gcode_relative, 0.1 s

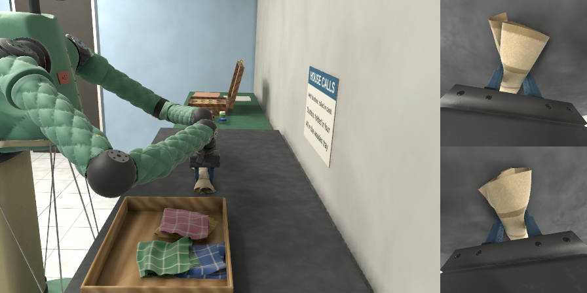R 663 -70 868, -2 17 -98, -100 -10 1, 40. L 650 63 868, 2 -27 -96, 100 9 0, 38. Base. Camera 720 -1458 1431, 0 96 -29, 100 0 2

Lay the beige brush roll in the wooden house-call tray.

T1 G91 G1 X-0.3 Y-0.4 Z1.6 A0.0 B0.0 C0.0 S38.1
T2 G91 G1 X-0.9 Y-0.1 Z1.3 A0.0 B0.0 C0.0 S35.9
